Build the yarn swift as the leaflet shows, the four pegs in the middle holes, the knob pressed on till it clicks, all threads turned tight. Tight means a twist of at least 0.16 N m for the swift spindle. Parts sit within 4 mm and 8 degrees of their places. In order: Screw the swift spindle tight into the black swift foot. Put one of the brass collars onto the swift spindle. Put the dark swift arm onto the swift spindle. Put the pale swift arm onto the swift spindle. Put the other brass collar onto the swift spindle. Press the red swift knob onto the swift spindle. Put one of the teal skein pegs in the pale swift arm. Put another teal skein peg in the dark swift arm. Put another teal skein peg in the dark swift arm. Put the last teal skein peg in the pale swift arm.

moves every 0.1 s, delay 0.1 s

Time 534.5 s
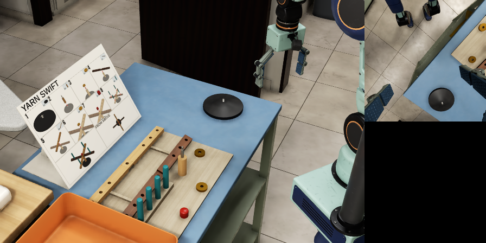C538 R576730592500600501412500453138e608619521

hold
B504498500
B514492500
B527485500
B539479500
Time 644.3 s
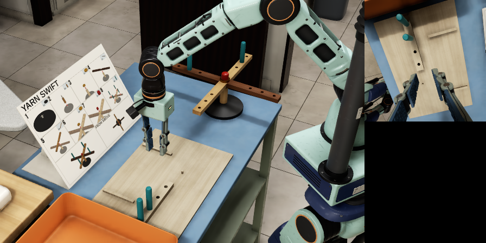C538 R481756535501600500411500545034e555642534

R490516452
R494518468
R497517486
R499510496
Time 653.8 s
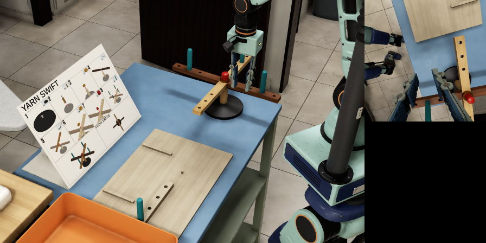C538 R546741600500600501411500545034e600619554

R461510452
R461510451
R462510452
R462510451
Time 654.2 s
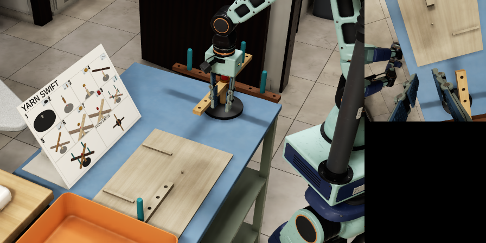C538 R528745578500600500411500545034e593620552

R461509452
R460509451
R461510452500500500500
R461510451
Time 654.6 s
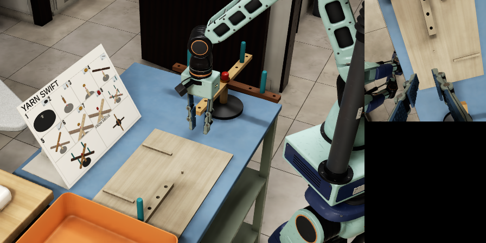C538 R511749556500600500411500545034e581624548

R462509452
R462509453
R461510451
R461510452
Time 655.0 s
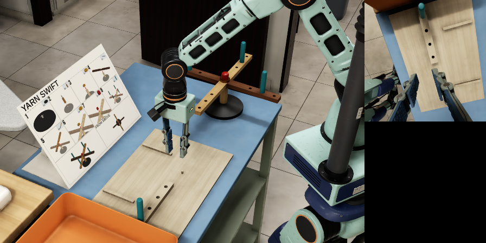C538 R492754532501600501411501545034e563634539

R461510452
R463511454
R466515457
R473517467
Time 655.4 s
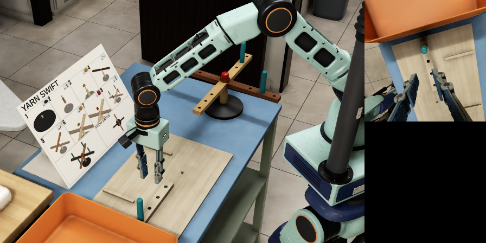C538 R476759511501600501411501545033e550648529

R484519481
R494515493
R498507499
hold
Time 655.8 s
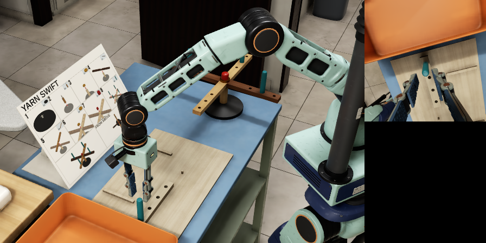C538 R472765506501600500411500545034e546654525

hold
hold
hold
R500508501
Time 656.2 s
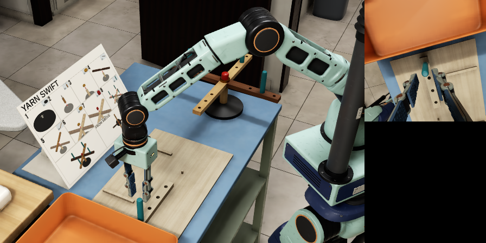C538 R472765506500600500411500545034e546654526

R500518501
R500530500
R500536500
R500535500
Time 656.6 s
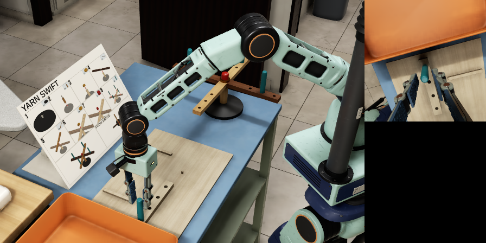C538 R471775506500600500411500545034e544657525

R500530500
R500521500
R500514500
R500507500
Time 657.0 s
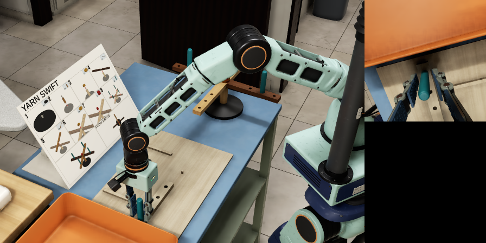C538 R471787506500600500411500545034e540664524

hold
hold
R500499500500500500466
R500500500
hold
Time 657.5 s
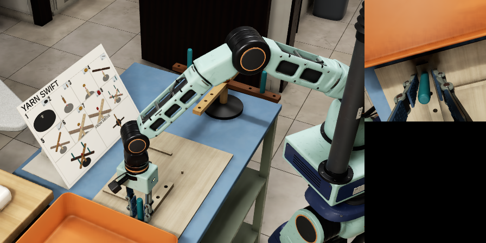C538 R471788506500600500411500545029e539665524

hold
hold
hold
hold
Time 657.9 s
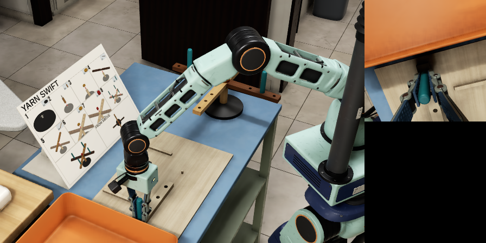C538 R471788506500600500411500545016e539665524

hold
R500498500
R500489500
R501478501
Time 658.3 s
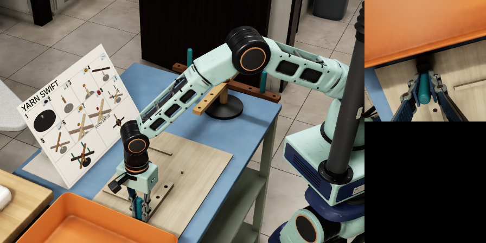C538 R471786506500600500411500545016e540664524

R504466509
R508460519
R515465534
R522477547
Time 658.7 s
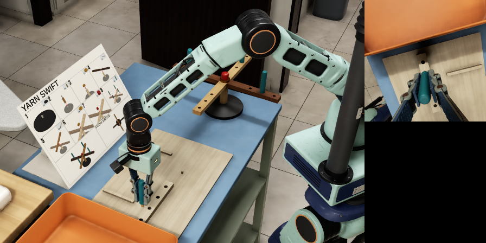C538 R474772512499600500411500545016e545656527

R524485553
R524487554
R524488554
R524488554
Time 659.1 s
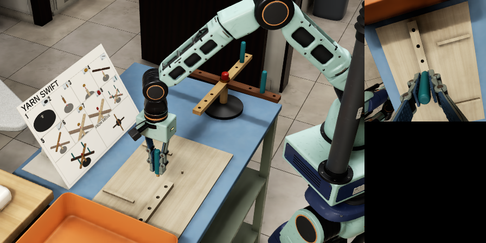C538 R486765538500600500411500545016e555641541

R525488555
R524489553
R524489554
R524488554500500500500
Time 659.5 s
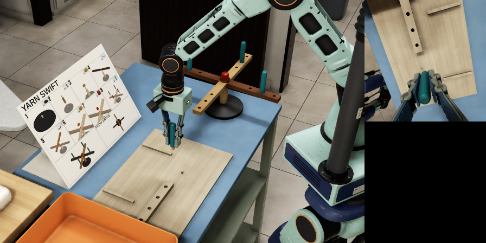C538 R495760559500600500411500545016e562636549

R524488554
R524488554
R524489554
R524488555
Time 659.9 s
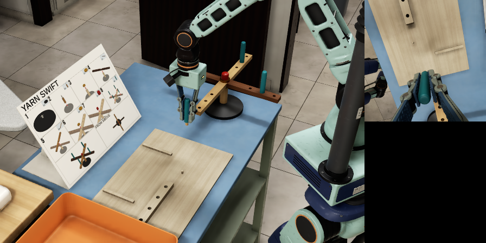C538 R507754586499600500411500545016e572631560

R524488555
R523489554
R523494551
R520500545
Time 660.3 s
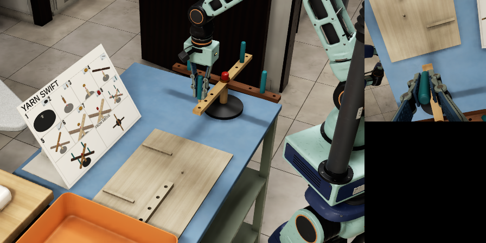C538 R516750607500600500411500545016e576630566

R513509529
R505515512
R501511503
hold
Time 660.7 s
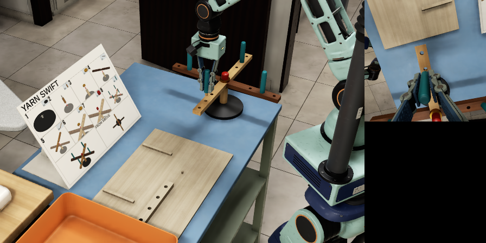C538 R521754618500600500411500545016e576633573

R500500499
hold
R499501499
R499506499
R499512499
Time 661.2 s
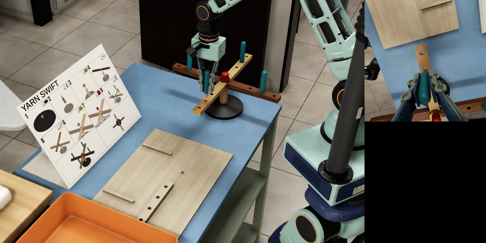C538 R521755618500600500411500545016e575633573

R499514500
R500513500
R500512500
R500511500
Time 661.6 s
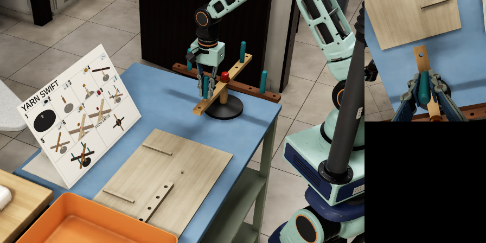C538 R521761618500600500411500545016e573635574

hold
hold
R500500500
hold
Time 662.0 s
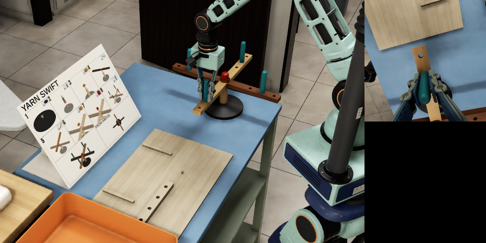C538 R521763618500600500411500545016e572636575

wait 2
R500500500500500500540
R500500500500500500540
R500500500500500500540
R500500500500500500537
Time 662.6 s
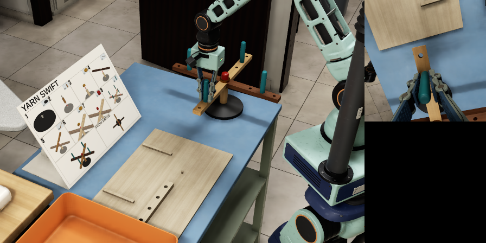C538 R521763618500600500411500545029e572636575

hold
hold
hold
hold
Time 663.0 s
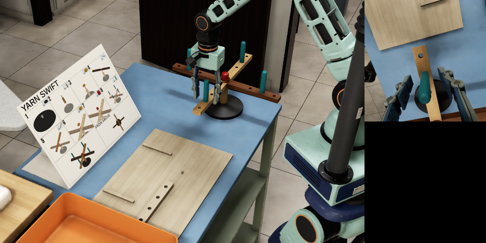C538 R521763618500600500411500545060e572636575

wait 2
R500495500
R500487500
R500477500
R500466500
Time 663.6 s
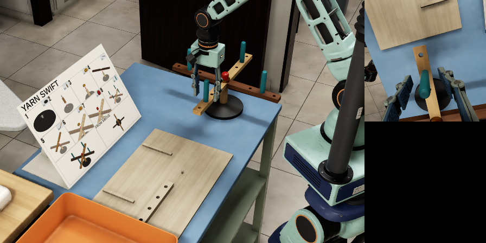C538 R521759618500600500411500545060e573635574

R500458500
R500454500
R504454497
R510457492
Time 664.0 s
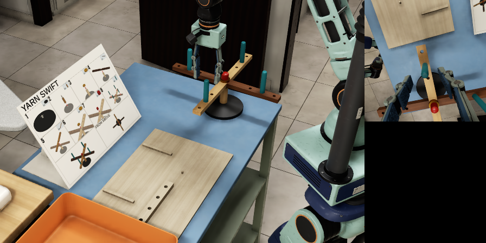C538 R521740617500600501411499545060e580629569

R517463487
R522471483
R522480483
R517489487
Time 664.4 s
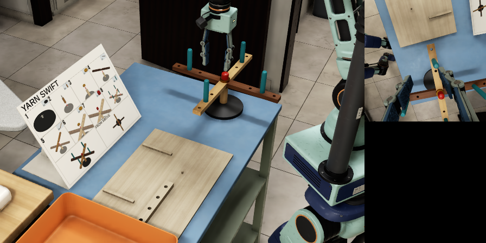C538 R530724610499600501411499545060e594621559

R510495493
hold
hold
hold
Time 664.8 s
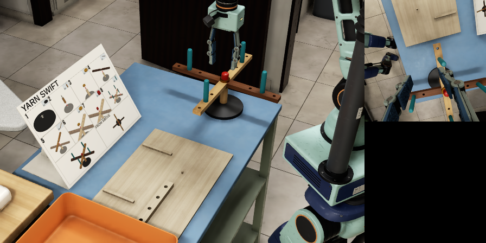C538 R533723608500600501411499545060e596620557

hold
hold
hold
hold
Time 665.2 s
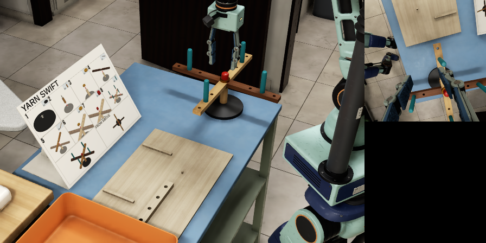C538 R533723608500600500411500545060e596620557

hold
hold
hold
hold
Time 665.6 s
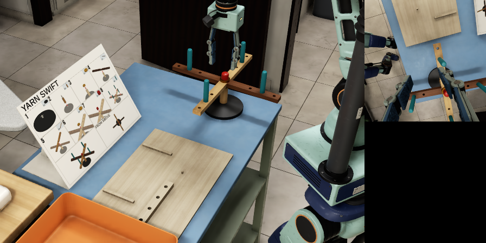C538 R533723609500600500411500545060e596620557

done
